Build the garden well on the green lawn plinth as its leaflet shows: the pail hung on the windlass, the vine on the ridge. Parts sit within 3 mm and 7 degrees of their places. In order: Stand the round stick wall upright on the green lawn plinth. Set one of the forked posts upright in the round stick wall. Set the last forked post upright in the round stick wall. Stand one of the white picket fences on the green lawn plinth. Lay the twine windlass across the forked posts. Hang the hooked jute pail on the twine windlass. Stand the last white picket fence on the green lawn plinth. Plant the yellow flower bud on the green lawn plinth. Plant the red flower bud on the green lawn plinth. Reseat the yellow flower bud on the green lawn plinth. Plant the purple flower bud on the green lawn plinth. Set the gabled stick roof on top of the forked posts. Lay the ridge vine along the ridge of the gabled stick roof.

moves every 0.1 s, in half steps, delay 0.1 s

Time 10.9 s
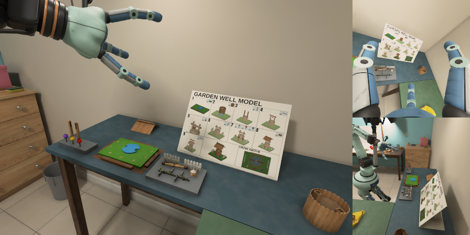C522 R479501356573529562566489426142t500418647i571541647m429541647e365468265

hold
B502500505
B509500517
B518501532
B525501546
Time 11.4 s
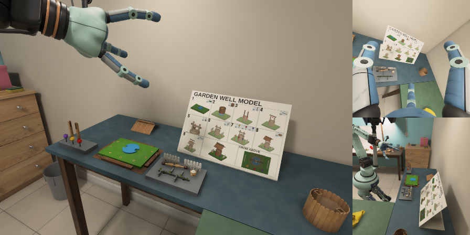C522 R478500360571528564569489428142t500418647i571541647m429541647e367468265

B531502558
B535502565
B537502569
B536502567
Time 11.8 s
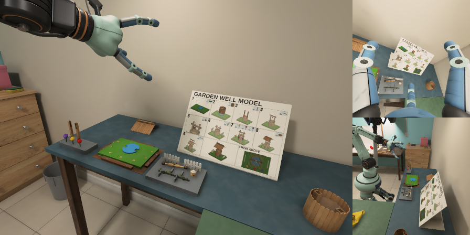C522 R473501384558529576581489442142t500418647i571541647m429541647e380468270

B532502561
B527502552
B521501539
B512501523
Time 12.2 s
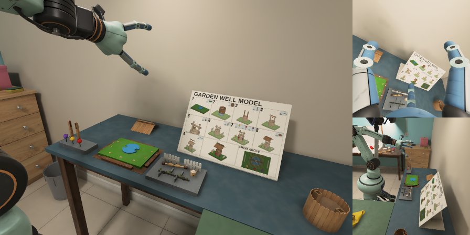C522 R465501406544529585590489457142t500418647i571541647m429541647e394468277

hold
hold
hold
hold
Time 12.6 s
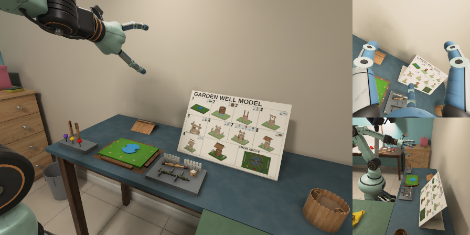C522 R463500408542529586591489459142t500418647i571541647m429541647e397468279

hold
hold
hold
R506506497494496494500t500508500i493496500m507496500
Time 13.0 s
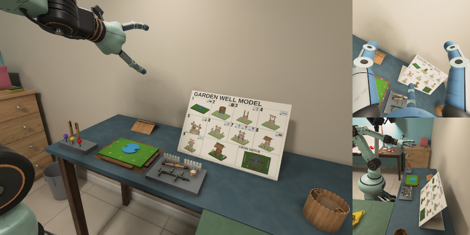C522 R463501408542529586591489459142t500418647i571541647m429541647e396468279

R511514495487492490500t500507501i496498501m504498501
R516522493482490484500t500511503i486492504m514492504
R520526492478488480500t500502499i497498499m503498499
R521528490476486478500i499500498m501500498
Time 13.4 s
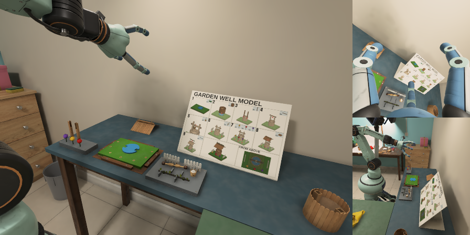C522 R466504407540534585591476467127t500428649i562536649m438536649e393467282

R521530490473484478500t500499498i502501497m498501497
R523530489472484477500t500501500i500500499m500500499
R523528489475486477500t500511502i485491502m515491502
R521528490475486477500t500501500i499500500m501500500
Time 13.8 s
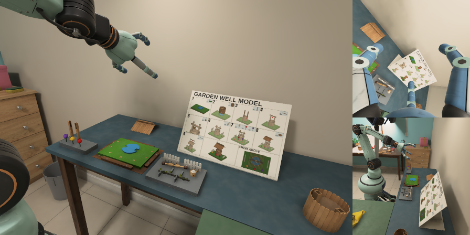C522 R470510405537543583589458482128t500427647i562536647m438536647e390466290

R521528490473486478500t500499499i503502499m497502499
R521530490473484478500
R521530490475484477500
R521530490475486477500
